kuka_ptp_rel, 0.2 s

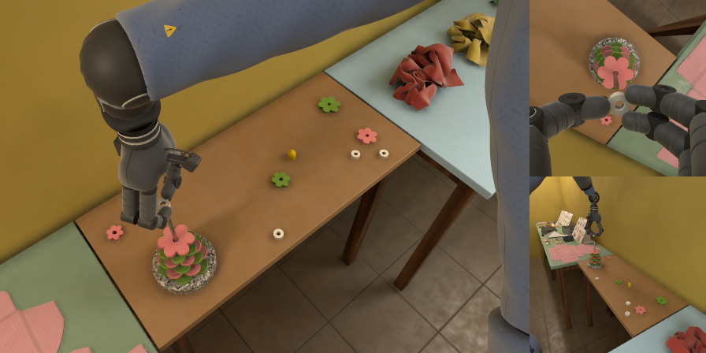R joints -11 132 8 112 -64 37 49, 608 -557 254, 0 4 -100, 19 98 4, 12, tips 0 -19 158, 15 16 161, -15 15 160. Torso joints 546. Base. Camera 378 -192 893, 8 -57 -82, -99 -13 0

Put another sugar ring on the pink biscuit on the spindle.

PTP_REL {A1 -0.31, A2 -0.33, A3 -0.09, A4 -0.06, A5 0.23, A6 -0.17, A7 -0.04}
GRIP(0.0)
SET_index({index_x 0.0, index_y -1.0, index_z -1.6})
